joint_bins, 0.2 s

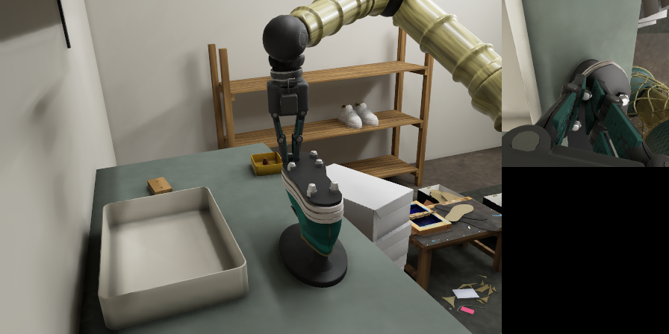R joints 142 48 53 120 -59 -81 144, 591 -207 207, -1 -1 -100, -100 -7 1, 11. Torso joints 515. Base. Camera 581 648 517, 10 -92 -37, -99 -8 -7

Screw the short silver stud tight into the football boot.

128 128 128 128 128 128 127 0 128 128 128 128
